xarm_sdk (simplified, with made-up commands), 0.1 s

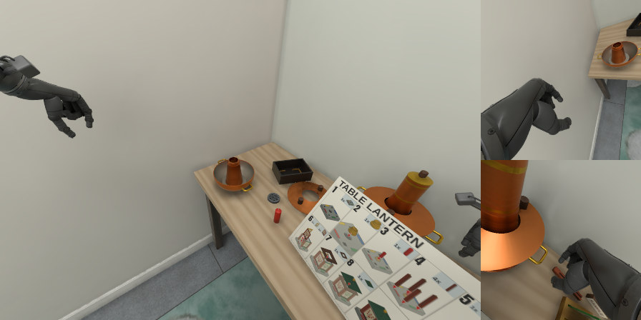R 447 -533 169, -5 4 -100, 76 -64 -7, 19, tips 15 23 124, 16 70 125, 7 44 74, -10 40 66, -21 39 59. L 433 536 430, 0 0 -100, -100 0 0, 24, tips 15 -20 125, 15 -73 125, 6 -43 74, -10 -40 66, -22 -39 60. Base. Camera 79 17 661, 78 16 -61, 20 -98 0
right.set_servo_cartesian([447.0, -533.3, 169.5, -176.1, 0.0, 49.7])
right.set_gripper_position(172)
right.move_thumb(15.1, 22.6, 124.0)
right.move_index(15.6, 70.2, 124.9)
right.move_middle(6.5, 43.7, 74.4)
right.move_ring(-9.7, 40.4, 65.8)
right.move_little(-20.9, 39.0, 59.1)
left.set_servo_cartesian([432.6, 535.6, 430.0, -179.9, 0.0, -90.0])
left.set_gripper_position(209)
left.move_thumb(15.2, -19.9, 124.5)
left.move_index(15.4, -73.5, 125.3)
left.move_middle(6.2, -43.4, 74.4)
left.move_ring(-9.8, -39.7, 66.2)
left.move_little(-21.6, -39.4, 59.6)
base.move(0.0, 0.0, 0.0)

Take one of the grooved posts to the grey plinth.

right.set_servo_cartesian([439.8, -577.4, 125.5, -175.4, 0.1, 42.7])
right.set_gripper_position(175)
right.move_thumb(15.2, 22.3, 124.0)
right.move_index(15.6, 70.4, 124.9)
right.move_middle(6.5, 43.9, 73.9)
right.move_ring(-9.8, 40.8, 65.9)
right.move_little(-21.0, 39.3, 59.4)
left.set_servo_cartesian([432.6, 535.5, 429.9, -180.0, 0.0, -90.0])
left.set_gripper_position(204)
left.move_thumb(15.2, -20.1, 124.5)
left.move_index(15.2, -73.8, 125.4)
left.move_middle(6.5, -43.7, 74.6)
left.move_ring(-9.8, -39.6, 66.1)
left.move_little(-21.4, -39.5, 59.1)
base.move(-0.1, -0.1, 0.0)
